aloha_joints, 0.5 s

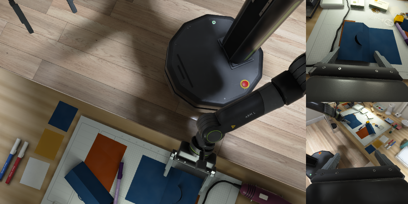R joints 39 8 66 61 -97 94, 606 -72 267, -5 77 -63, 98 16 12, 110. L joints -7 13 80 -33 -43 -113, 438 449 20, 54 53 -66, 70 -71 0, 110. Torso joints 859. Camera 504 357 953, -7 -18 -98, -92 39 0
[-0.130, 0.228, 1.404, -0.573, -0.742, -1.965, 1.00, 0.689, 0.144, 1.157, 1.064, -1.691, 1.646, 1.00, 0.859]

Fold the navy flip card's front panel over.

[-0.111, 0.211, 1.387, -0.590, -0.750, -1.967, 0.69, 0.690, 0.144, 1.155, 1.064, -1.690, 1.645, 1.00, 0.859]
